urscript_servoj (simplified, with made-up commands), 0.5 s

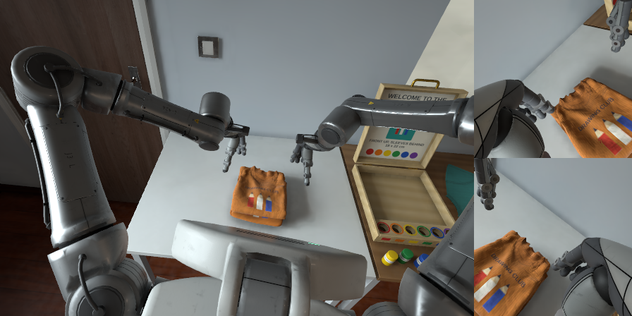R joints 127 60 -123 105 -71 43 -130, 575 -116 262, -22 6 -97, 96 18 -20, 104, tips 9 -10 133, 25 113 135, 7 113 135, -12 113 132. L joints 125 60 -116 125 88 -44 78, 582 94 262, -22 -5 -97, -95 24 20, 104, tips 9 10 133, 25 -111 135, 7 -112 136, -11 -113 132. Torso joints 632. Base. Camera -26 19 863, 71 8 -70, 15 -99 4
right: servoj([2.2150, 1.0490, -2.1456, 1.8270, -1.2408, 0.7496, -2.2749])
right: rq_move(0)
right: set_thumb([0.009, -0.010, 0.133])
right: set_index([0.025, 0.113, 0.135])
right: set_middle([0.007, 0.113, 0.135])
right: set_ring([-0.012, 0.113, 0.132])
left: servoj([2.1843, 1.0427, -2.0311, 2.1831, 1.5390, -0.7630, 1.3536])
left: rq_move(0)
left: set_thumb([0.009, 0.010, 0.133])
left: set_index([0.025, -0.111, 0.135])
left: set_middle([0.007, -0.112, 0.136])
left: set_ring([-0.011, -0.113, 0.132])
set_torso([0.632])
set_base([0.000, 0.000, 0.0000])

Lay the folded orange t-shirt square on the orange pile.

right: servoj([2.2176, 1.0502, -2.1464, 1.8303, -1.2425, 0.7497, -2.2721])
right: set_index([0.025, 0.112, 0.135])
left: servoj([2.1858, 1.0444, -2.0313, 2.1865, 1.5373, -0.7635, 1.3563])
left: set_index([0.025, -0.113, 0.135])
left: set_middle([0.007, -0.113, 0.136])
set_base([-0.096, 0.000, -0.0024])
